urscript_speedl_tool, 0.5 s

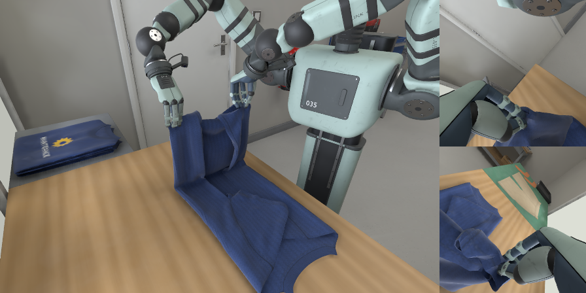R -110 268 556, 1 100 1, 47 0 -88, 1, tips 13 29 105, 18 43 106, 3 42 106, -11 38 102. L 72 267 683, 0 100 0, 56 0 -83, 0, tips 12 -29 104, 17 -37 104, 3 -36 104, -10 -39 103. Base. Camera 517, 0 52 85, 100 0 0

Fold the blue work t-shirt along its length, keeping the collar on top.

speedl(in_tool([0.002, -0.014, 0.001, 0.00, 0.00, 0.00]), a=5) # right
rq_move(255) # right
set_thumb([0.000, 0.000, 0.000]) # right
set_index([0.000, 0.000, 0.000]) # right
set_middle([0.000, 0.000, 0.000]) # right
set_ring([0.000, 0.000, 0.000]) # right
speedl(in_tool([0.002, -0.014, 0.001, 0.00, 0.00, 0.00]), a=5) # left
rq_move(255) # left
set_thumb([0.000, 0.000, 0.000]) # left
set_index([0.000, 0.000, 0.000]) # left
set_middle([0.000, 0.000, 0.000]) # left
set_ring([0.000, 0.000, 0.000]) # left
set_base([0.008, 0.012, -0.001])
